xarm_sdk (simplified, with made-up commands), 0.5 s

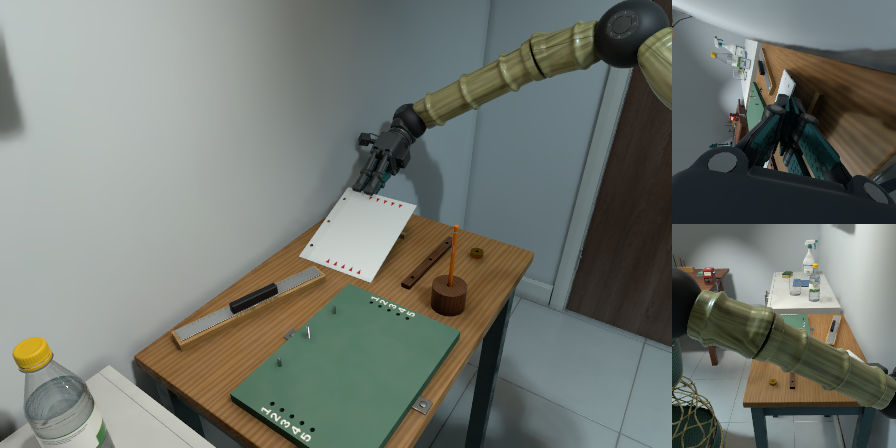R 896 -134 854, -10 92 -38, 5 -37 -93, 2. Base. Camera 308 639 1375, 56 -63 -53, -76 -64 -4
arm.set_servo_cartesian([895.6, -134.2, 853.7, -112.1, -0.2, 6.6])
arm.set_gripper_position(12)
base.move(0.0, 0.0, 0.0)

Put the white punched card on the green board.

arm.set_servo_cartesian([885.2, -105.2, 877.8, -100.8, -0.2, 6.1])
arm.set_gripper_position(1)
base.move(-0.1, 0.0, 0.0)
